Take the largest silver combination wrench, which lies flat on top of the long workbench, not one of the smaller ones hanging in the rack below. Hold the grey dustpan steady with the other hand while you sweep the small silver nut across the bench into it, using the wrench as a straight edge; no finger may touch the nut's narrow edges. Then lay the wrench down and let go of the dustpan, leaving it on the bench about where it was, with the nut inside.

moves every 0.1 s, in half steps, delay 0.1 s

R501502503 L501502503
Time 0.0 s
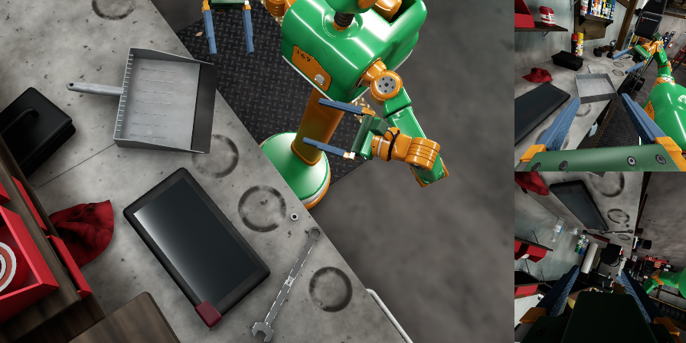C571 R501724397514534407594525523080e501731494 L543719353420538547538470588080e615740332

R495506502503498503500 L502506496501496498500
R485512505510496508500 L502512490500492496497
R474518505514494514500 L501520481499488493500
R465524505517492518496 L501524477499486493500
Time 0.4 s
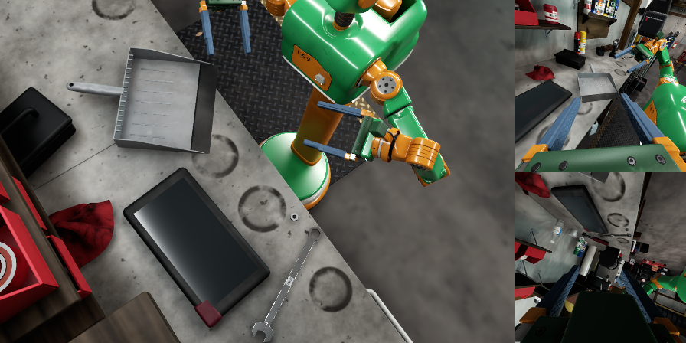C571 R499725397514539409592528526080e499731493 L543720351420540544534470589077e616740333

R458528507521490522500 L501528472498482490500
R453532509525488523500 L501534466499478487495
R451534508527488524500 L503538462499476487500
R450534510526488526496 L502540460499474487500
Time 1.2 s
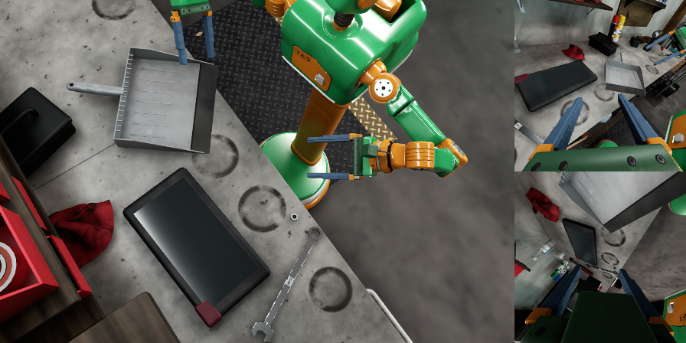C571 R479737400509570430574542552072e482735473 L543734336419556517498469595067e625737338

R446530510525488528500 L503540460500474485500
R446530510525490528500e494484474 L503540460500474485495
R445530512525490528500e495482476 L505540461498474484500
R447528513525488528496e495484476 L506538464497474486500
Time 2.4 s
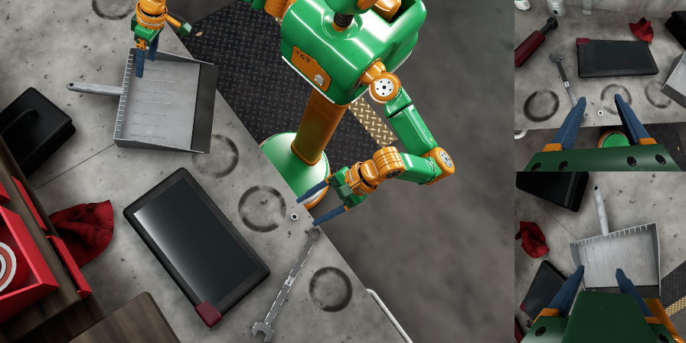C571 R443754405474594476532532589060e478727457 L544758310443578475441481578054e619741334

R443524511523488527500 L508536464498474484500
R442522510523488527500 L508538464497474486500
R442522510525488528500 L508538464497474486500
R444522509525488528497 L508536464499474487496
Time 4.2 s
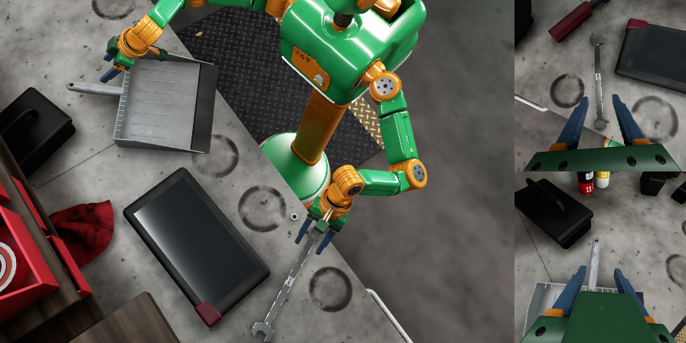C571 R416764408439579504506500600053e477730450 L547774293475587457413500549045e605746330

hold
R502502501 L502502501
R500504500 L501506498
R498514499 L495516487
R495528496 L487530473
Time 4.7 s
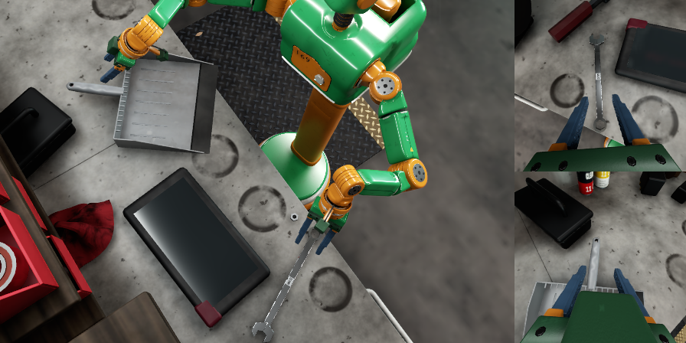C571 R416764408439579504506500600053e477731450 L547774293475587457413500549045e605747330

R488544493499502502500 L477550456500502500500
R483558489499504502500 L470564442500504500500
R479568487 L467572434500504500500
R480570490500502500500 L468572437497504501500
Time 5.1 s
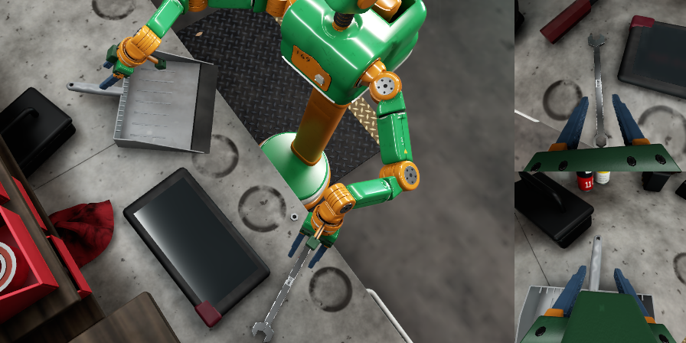C571 R414772406438579504507500600053e477734447 L542783284475587458414500550045e600750330

R484560496 L476564453497504501500
R489548500 L485552472
R494536504 L494536489
R496526505 L498526499
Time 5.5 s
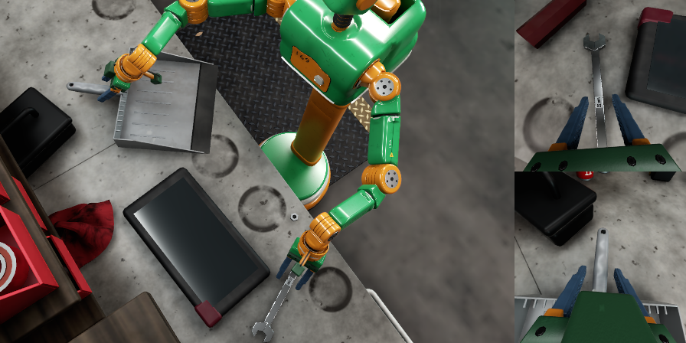C571 R409785404439579505508500600053e477739443 L537797273474587458415500552045e591752331

R498514504
R502506501
hold
hold
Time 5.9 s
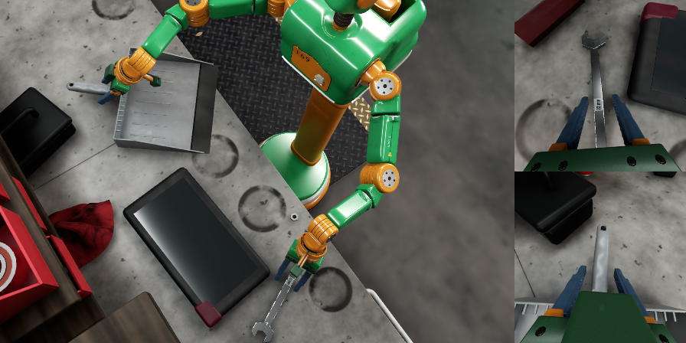C571 R409789405439579505508500600053e477741442 L536799272473586457415500552045e590754331

R501500503500500500493 L506506500
L507504499501498498460
L507504499501498498460
L507504499500498500460
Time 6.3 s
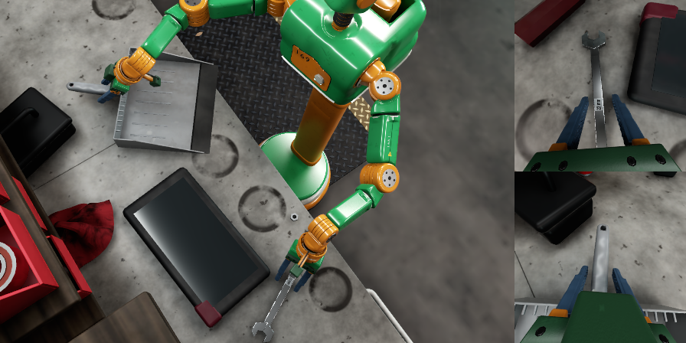C571 R408789405439579505508500600046e477741442 L536799272474586457415500552044e590754331

R506500500 L507504499500500500478
R506500500500500500476 L506502500
L505492504
L506478507
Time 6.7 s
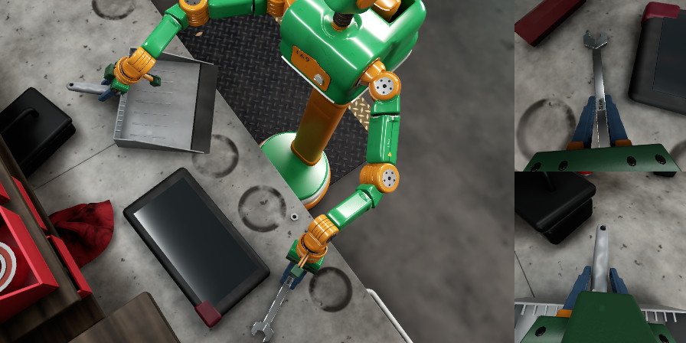C571 R408789405439579505508500600027e477741443 L537799272474586457414500552018e590754331

L504458510
R503500508502502501500 L504446517499498502500
R505500524502506501490 L506442533499494502500
R508500542502512501500 L511450548499490502500
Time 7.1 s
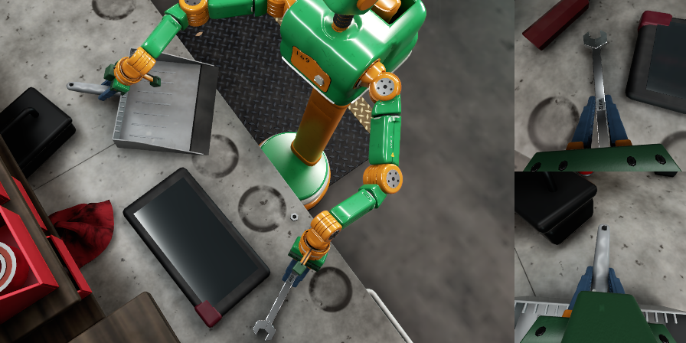C571 R408789405439579504508501600027e477741443 L537792274475587457414500551018e592751330

R511500563503520499500 L514470564500484500500
R513498579503526499500 L517486579500478500500
R517500585503528499500 L519496586502478501500
R519500584503530499500 L518500587502478501500
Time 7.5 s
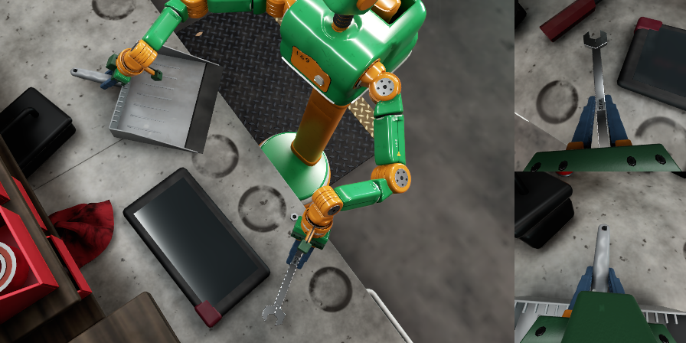C571 R410789416439579512521501598027e477740450 L540785286480586454409500541018e597751330

R522500576503534499500 L516500587503476499500
R524500566503536499500 L517500585504476500500e490496498
R528502553503536499500 L516502587504478502500e489482495
R529500540503534499500 L517500585502478501500e485480494
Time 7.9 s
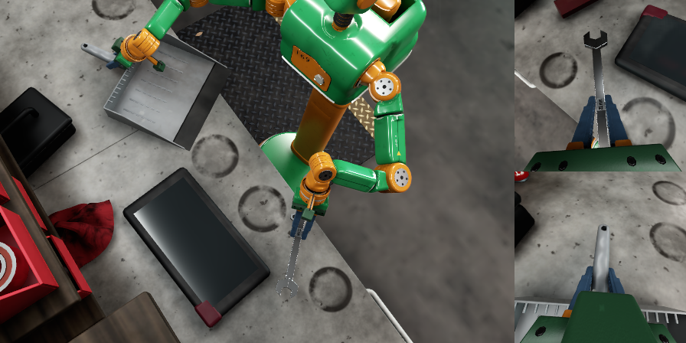C571 R413789431444578526543501590027e477740458 L543785304488587452403500525018e597752330

R532500528503534499500 L517500585502478501500e477470493
R533500514501536498500 L514500586502478501500
R534500501501534498500 L515502584502480501500
R534500490501530498500 L516504580503480499500
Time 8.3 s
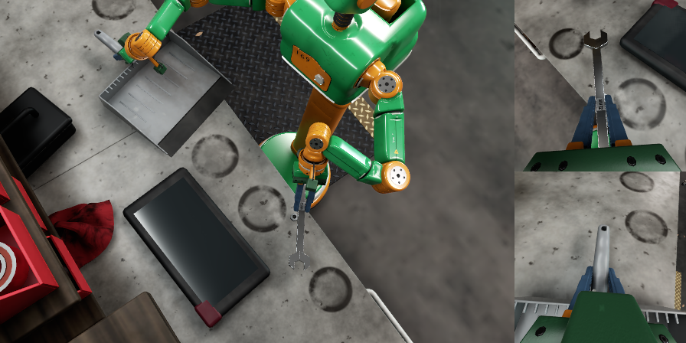C571 R419789437452578539565501576027e477740456 L547785322495588452400499508018e593745329

R530500486501524498500 L516512572503484499500
R521502487501516498510 L514516564502488501500
R512502492499508497503 L510518550
L508516534502496501500
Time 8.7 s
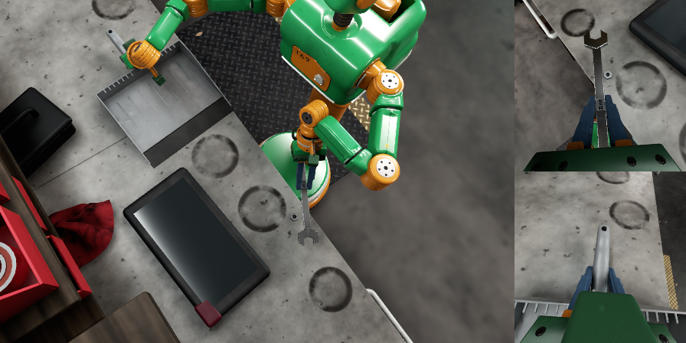C571 R424789435460578548578501563036e477741449 L550787337502588453400500495018e584737329

L505510519
hold
hold
hold
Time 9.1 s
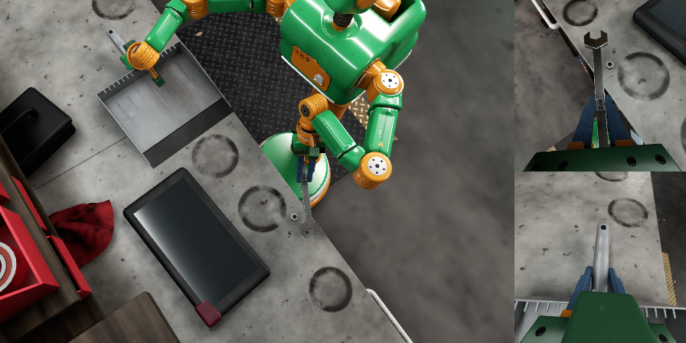C571 R425789435462579548578500562030e477741449 L551789341503589454400500494018e581737330

hold
L504500502
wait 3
R504500502500500500493 L505516504e498502499
L506534507500500500500e498500499
L501542507502504501500e498500499
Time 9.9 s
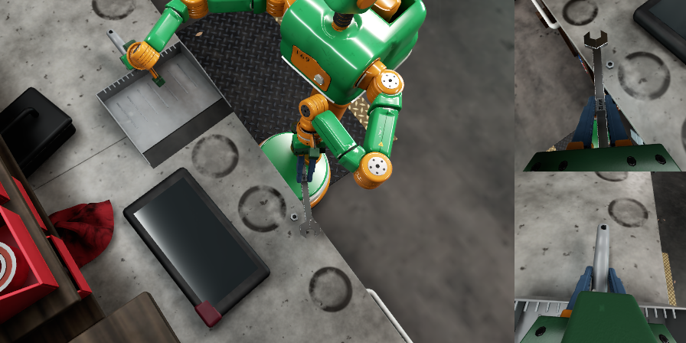C571 R425789435462579548578500562028e477741449 L551791341503589454400500493018e581737330

R504500502502500501492 L497538507503510499500e498496499
L488522502503520499500e503484499
L481506499500528500500e508480497
R506502502501500498504 L480500496500534500500e514482497
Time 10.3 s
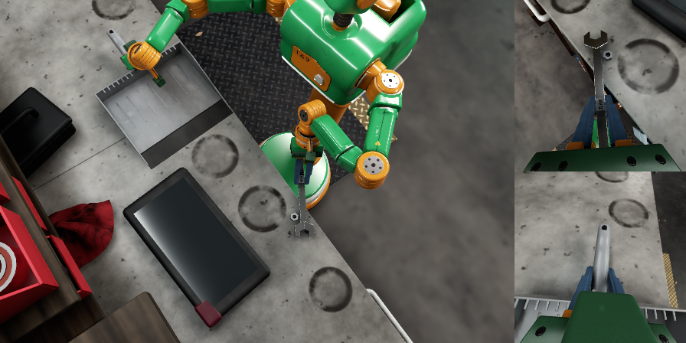C571 R424789435460579548578501563027e477741449 L550798343500590455400500501018e581736330

L479498498498536499500e515492495
L479498498498536499500e514492497
L480500501498536499500
L480500502498536499500
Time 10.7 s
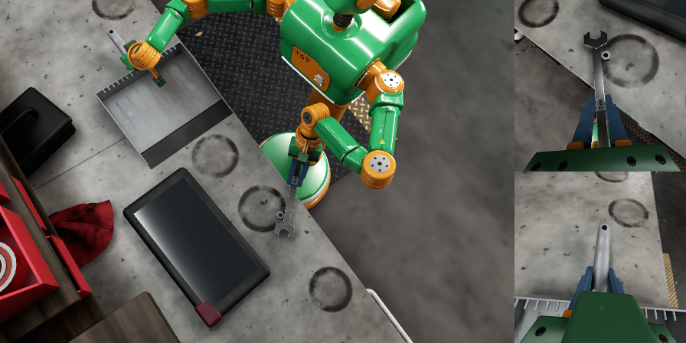C571 R425789435460579548578501563027e477741449 L545798342488590457404500527018e583734330

L479498504498536499500
L481500505500536500500
L482500508500536500500
L481500509498534499500
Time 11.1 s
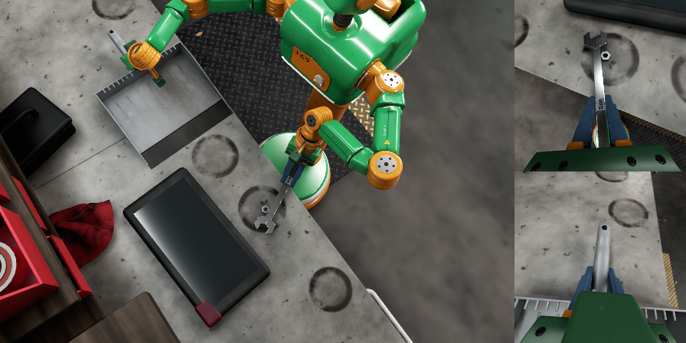C571 R425789435460579548578501563027e477741449 L540798343477590463415500553018e587734329

L479500513498534499500
L470500526500528500500
L459498541500522500500
L452498554500514500500
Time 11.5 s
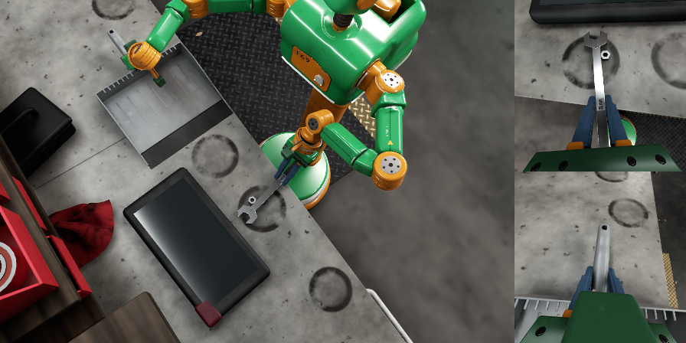C571 R425789435461579548578501563027e477741449 L535798346468590469430500571018e588734329

L450498559500510500500
L451500562501506503500
L453500561501506503500
L455500561501506503500
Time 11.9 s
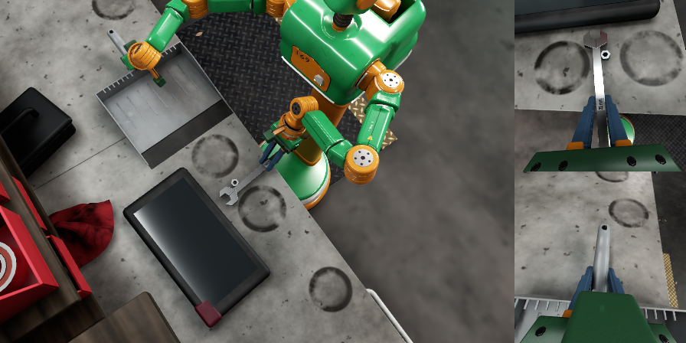C571 R425789435460579547578501563027e477741449 L524798357467590471436501577018e572734333

L455498561
L457498562502504501500
L458500560
L458500560501504503500e451502551
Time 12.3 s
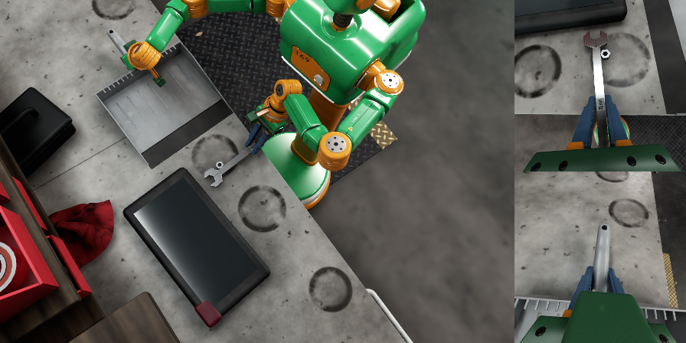C571 R425789435460579547578501563027e477741449 L514798369467590472438501579018e558735342

L458498560e459496548
L465498553
L474500541502502501500
L486500522
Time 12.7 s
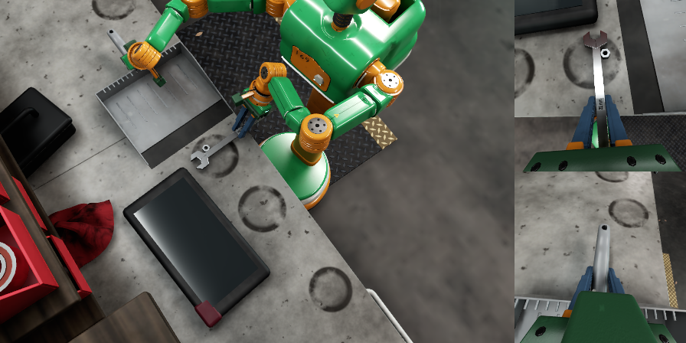C571 R425789435460579548578501563027e477741449 L505798381466590473440501580018e549736353

L497500507501500503500
hold
hold
hold
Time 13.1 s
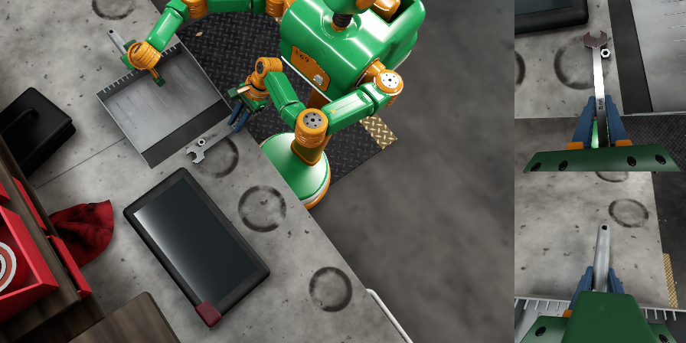C571 R425789435460579548578501563027e477741449 L503798384465590474440500580018e547736356

hold
L504498500
L505498498
hold
L503500499
hold
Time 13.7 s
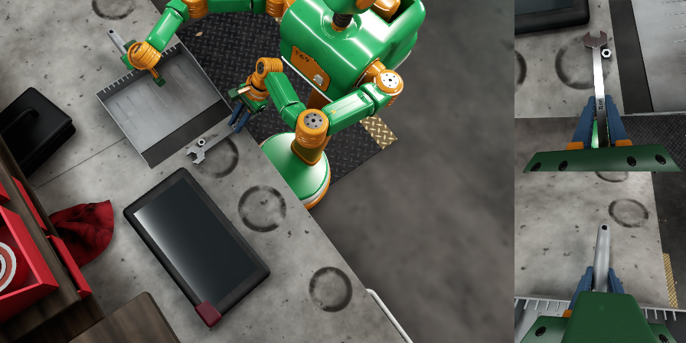C571 R425789435460579548578501563027e477741449 L503798383465590474440500580018e547736355

hold
L496502509498502506500
L490504520494502508500
L489504521
L492500518499502502500
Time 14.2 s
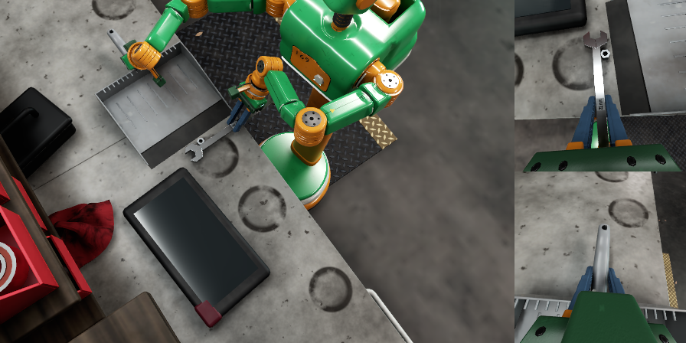C571 R425789435460579548578501563027e477741449 L502798385463588472441500581018e546736358

L495496511
L499494508
L499494508
L499494508
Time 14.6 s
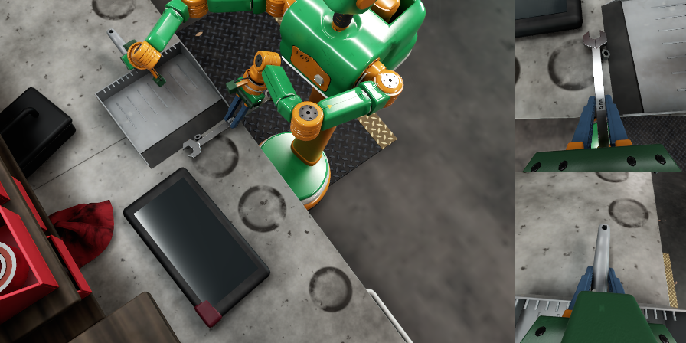C571 R425789435460579547578501563027e477741449 L500798388462588471440500580018e545736360

L496494509
L495494511
L495496511
L496496509
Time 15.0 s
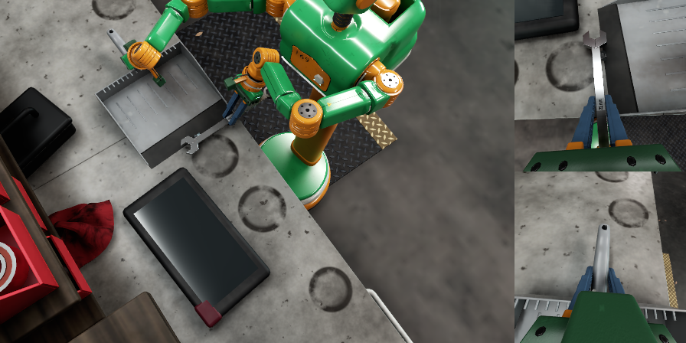C571 R425789435460579547578501563027e477741449 L499796389461588472441500581018e544736362

L500490504
L505486498
L511492489
L515504485
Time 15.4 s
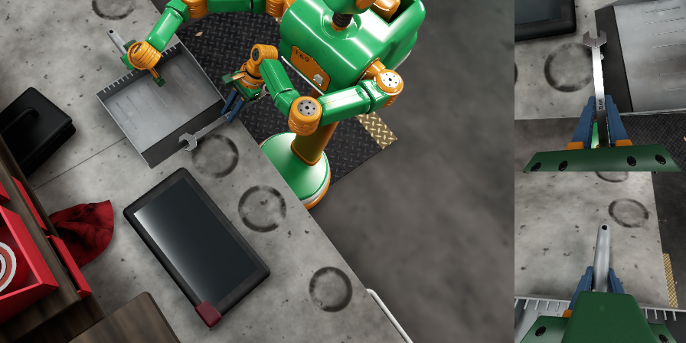C571 R425789435460579548578501563027e477741449 L498794391462588473442500581018e544735362

L512516488501500498500
L506522496
L498520506500502500500
L493512512499508502500
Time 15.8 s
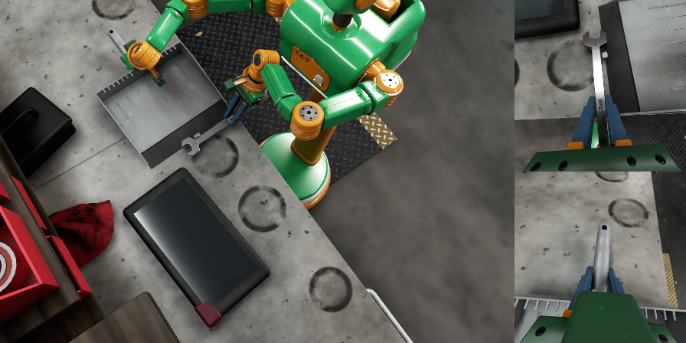C571 R425789435461579548578501563027e477741449 L500797388463589473442500581018e545736360

L494504510499518502500
L495498507498526504500
L497496503497530503500
L496496505497530501500
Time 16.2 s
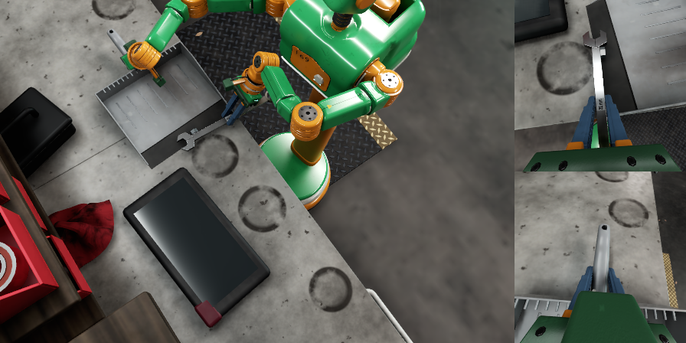C571 R425789435460579547578501563027e477741449 L498799390458588477452500588018e545737359

L496498505497532501500
L497500507499532502500
L499500508500530500500
L498500510498528499500
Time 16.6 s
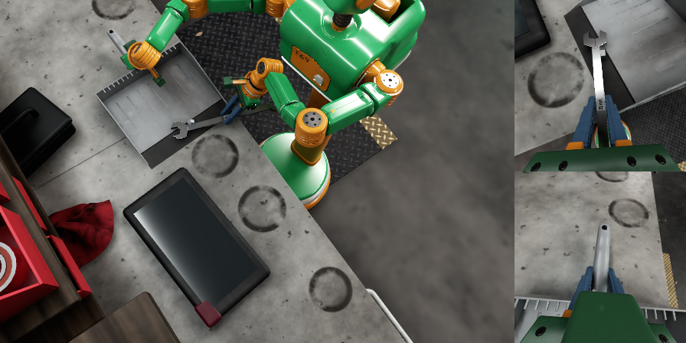C571 R425789435460579547578501563027e477741449 L497798391453587487474500596018e547736355

L497496518499520497500
L499494528500510496500
L500492530501504492500
L502494527503502493500
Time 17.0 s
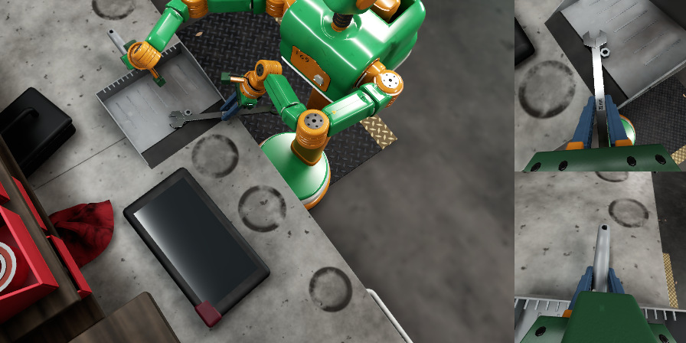C571 R425789435460579547578501563027e477741449 L496797396455589494489501599018e546735357

L502496516
L502498505500500500500
hold
hold
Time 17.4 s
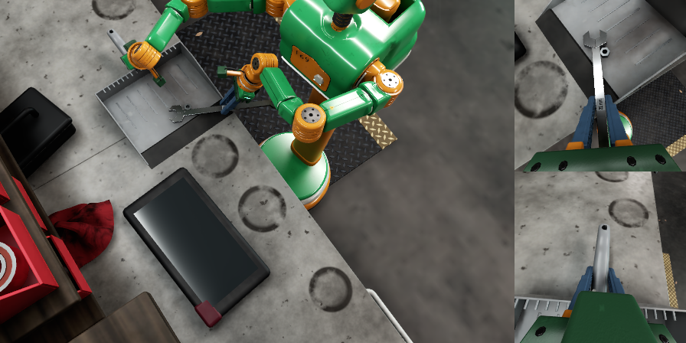C571 R425789435460579547578501563027e477741449 L495797399457590495489500599018e546735358

L509482493
L516466483
L524454462500496500500
L531454441500492500500
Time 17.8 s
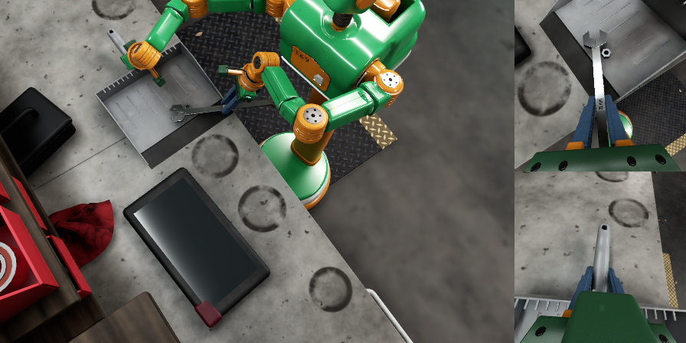C571 R425789435460579547578501563027e477741449 L497793397457590495489500599018e547733356

L536468413499484502500e548476442
R504500502 L537488396498478504500e558486438
R500500504501498498500 L538496388497474501500
R497500507501494498500 L539498384497474501500
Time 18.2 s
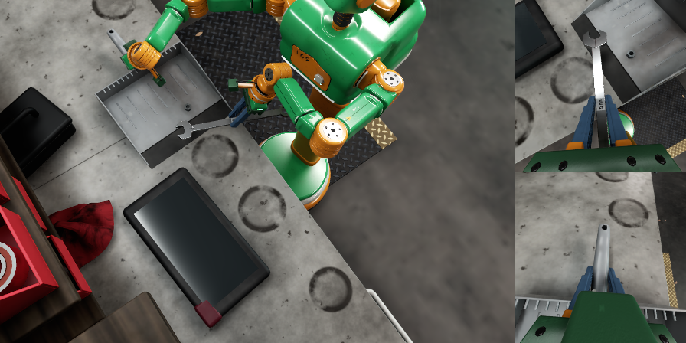C571 R425789435461579547578501563027e477741449 L503787381457590492480499598018e557728344

R491500511501488498500 L539498384497474501500
R488500514501484498500 L540498387497472503500
R486500514501480498500 L543496386496472500500
R483500510503476499500 L543498386496472500500
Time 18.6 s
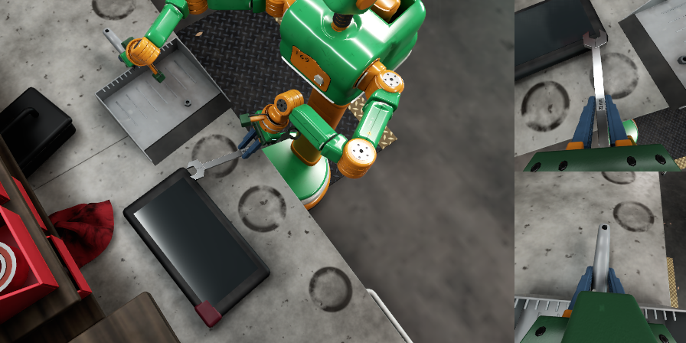C571 R421789437456579543572501570027e477741454 L511786355458589482460500592018e576730332

R481500503503474499500 L543498386497474501500
R483500495501474498500 L543498386497472503500e564502487
R484500487501474498500 L543498386497472503500e557498493
R484500480501474498500 L543498386497474501500
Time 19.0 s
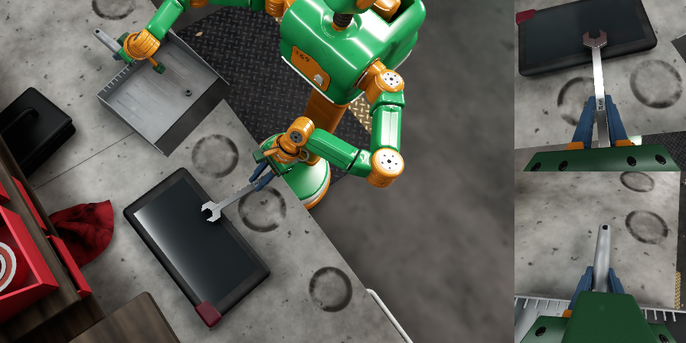C571 R417789437450579535558501581027e477740458 L518786331462588474443500582018e590731329

R485500474501474498500 L542496388497474501500
R485500468502474501500 L542496388497472503500
R488500460500474500500 L544496388497472503500
R491500455500474500500 L544496388497474501500
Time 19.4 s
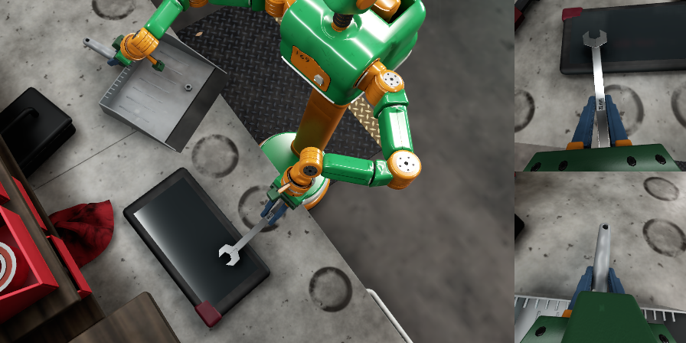C571 R413789432445579527544501590027e477740457 L525785311466588467431500572018e596732329

R489500448500474500500 L543498390497474501500
R491500444500474500500 L543500392497474503500
R493502443501476498500 L538512403497478503500
R495502444503478499500 L533530414497482501500
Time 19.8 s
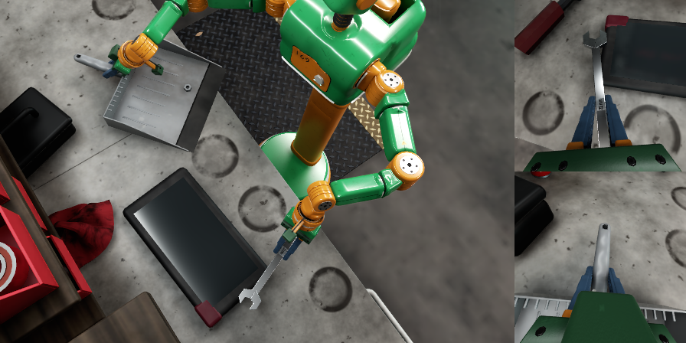C571 R410789421441579516528501596027e477741453 L532785288471588461419499559018e597733329

R497502445502480501500 L524548436496488500500
R498502447500482500500 L516558461
R498502458500486500500 L509552482
R499502471502490501500 L507536494
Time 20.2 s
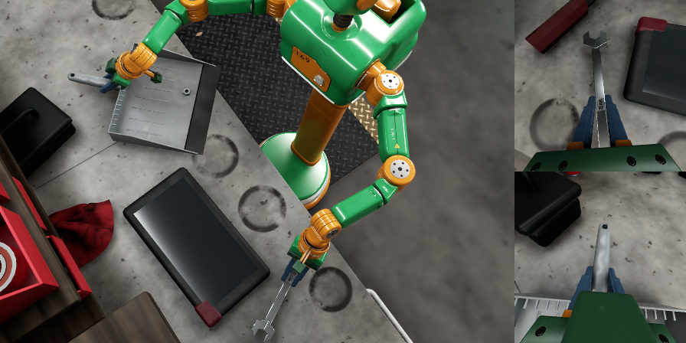C571 R409789409439579508513501599027e477741446 L537794273474587457414500551018e594738328

R501502487503494499500 L504518502
L503506503500500500500
hold
R505502504
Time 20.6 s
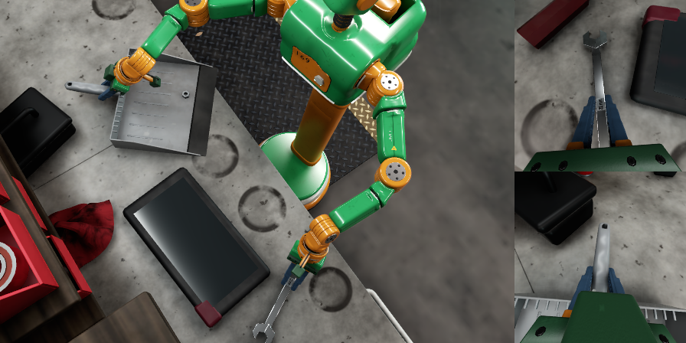C571 R408789404439579504508501600027e477741443 L538799272474587457414500551018e593740328

hold
hold
L502498505
L501498507
R505502504502500501500
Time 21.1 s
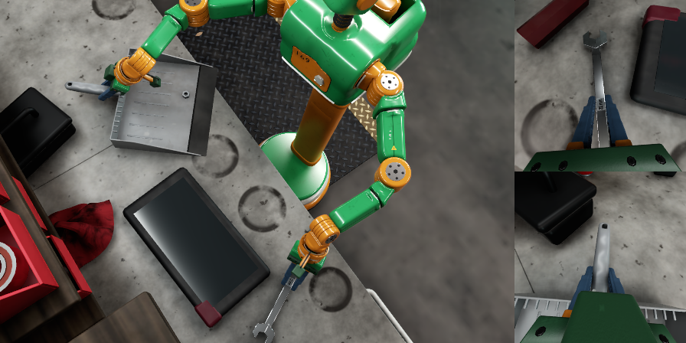C571 R408789404439579505509501600027e477741443 L537799272474587457414500551018e593740328

hold
hold
hold
R502502505502500501526 L500500504500500500526
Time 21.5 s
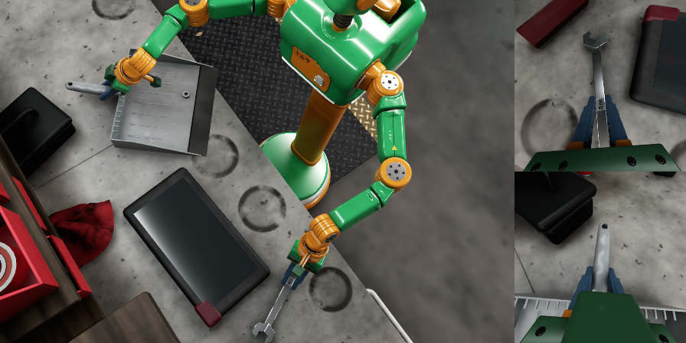C571 R409789404438579505509501600027e477741443 L537799273474587457414500551018e594740328

hold
hold
R502500501
L502500501
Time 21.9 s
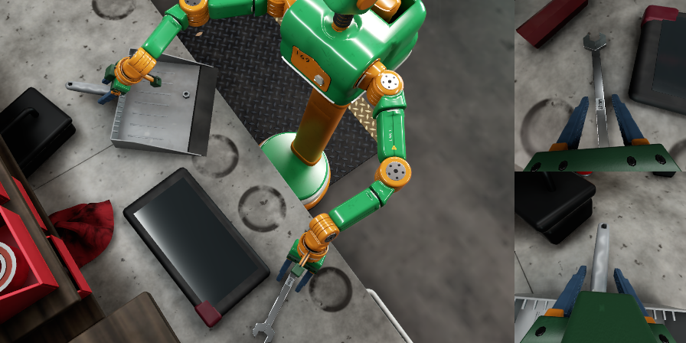C571 R409789405438579505509500600053e477741443 L537799273474587457414500551044e593740328

hold
R506490502 L503490503
R510476502 L504476506
R516458502 L507456509
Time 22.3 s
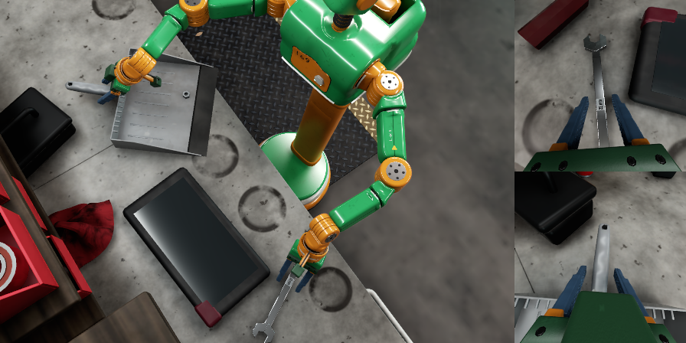C571 R409788404438578505509500600053e477741443 L537797273474587457414500551044e593739328

R522440500 L511434515
R526426500 L513420521e516462502
R528418501501500498500 L516418524
R526424500 L516430524
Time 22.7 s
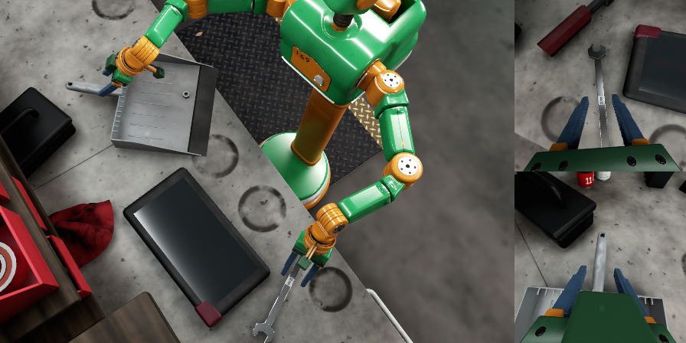C571 R413774404438578505508500600053e477735445 L539783276474587457414500551044e597734329

R520442499 L511448520
R513464499 L508470512
L504488506
R502498501
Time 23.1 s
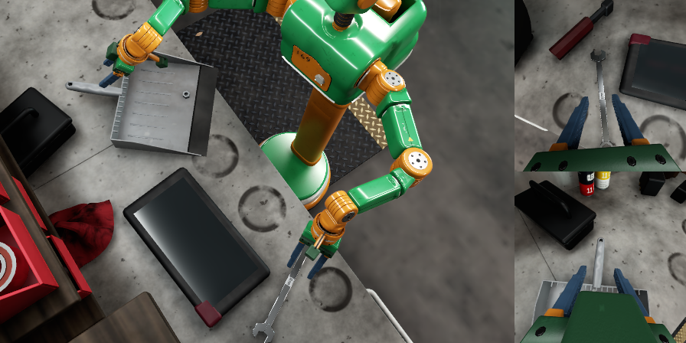C571 R417763404439579505508500600053e477730444 L541773279474587457414500551044e600729329

hold
hold
hold
hold
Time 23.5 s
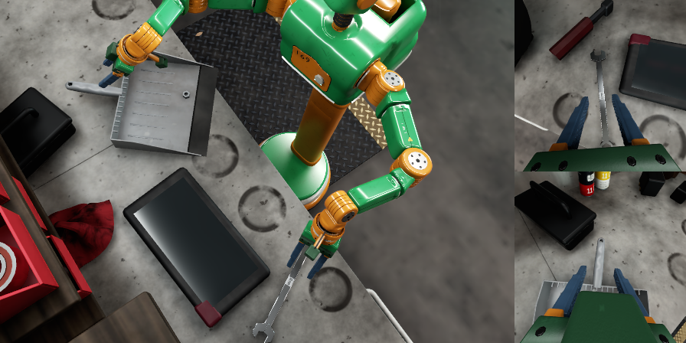C571 R416763404439579506508499600053e477729444 L541773279474587458414500552044e600729329

hold
hold
hold
hold
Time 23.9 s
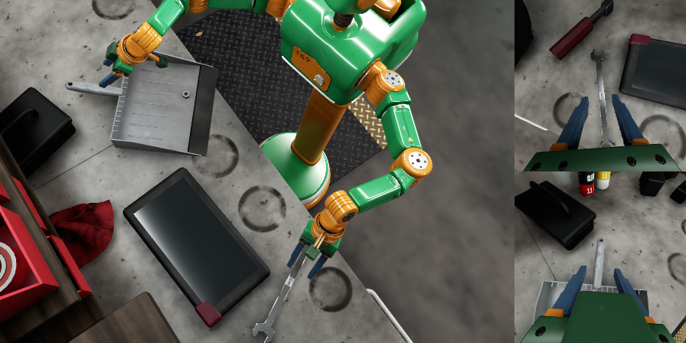C571 R416763404439579506509499600053e477729444 L541773279474587458414500551044e600729329

hold
hold
hold
hold
